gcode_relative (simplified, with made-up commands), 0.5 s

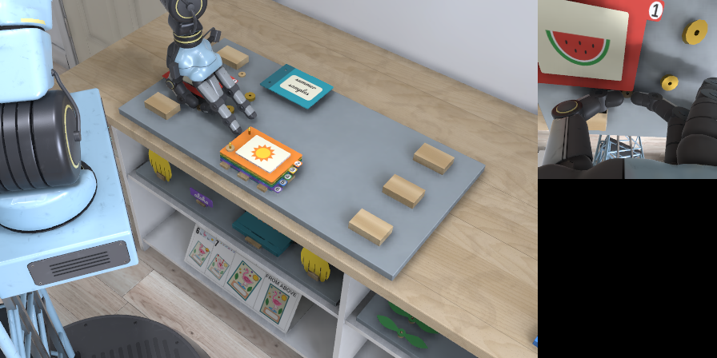R 379 382 23, 3 -4 -100, 62 -78 6, 10, tips 0 -18 158, 30 121 160, 0 15 160, -30 125 157. Camera 183 -741 973, 21 66 -72, 95 -31 0

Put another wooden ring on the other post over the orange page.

G91 G1 X0.0 Y0.0 Z0.0 A0.0 B0.0 C0.0 S0.0
M100 (thumb) 0.0 1.4 -1.7
M100 (index) 0.0 -10.7 9.3
M100 (middle) 0.0 -1.9 -2.0
M100 (ring) 0.0 -9.0 6.8
